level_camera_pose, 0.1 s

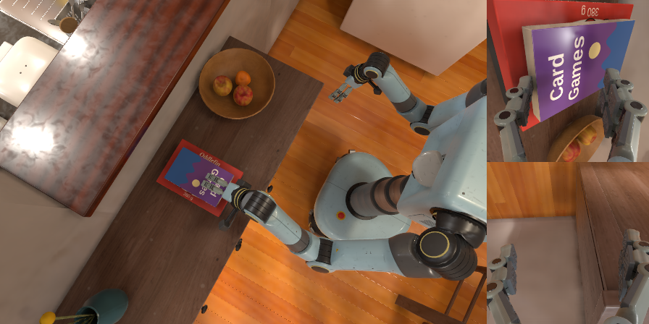R 378 1180 542, -23 97 13, -49 0 -87, 104. L -89 1008 121, -56 76 32, -67 -64 37, 75. Camera 1934, 0 98 20, 100 0 0
R595795385477597513451500413104 L478752280444576532433436537075

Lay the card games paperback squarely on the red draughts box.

L483747278444576532433435537104
